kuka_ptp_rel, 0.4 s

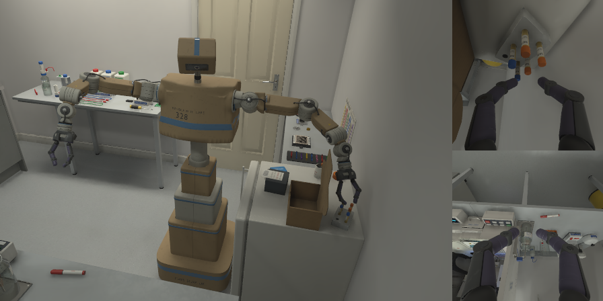R joints 121 59 -119 81 -61 4 23, 534 -485 233, 50 0 -87, 0 100 -1, 29, tips 0 -23 146, 0 23 146. L joints 37 94 -63 59 -30 17 3, 330 802 114, 54 24 -80, -39 92 1, 34, tips 0 26 146, 0 -25 146. Torso joints 555. Base. Camera 1540 442 991, -86 -16 -49, -20 98 4

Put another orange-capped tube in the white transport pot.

L: PTP_REL {A1 -0.12, A2 -0.38, A3 -0.04, A4 -0.64, A5 0.61, A6 0.45, A7 0.68}
L: GRIP(34.4)
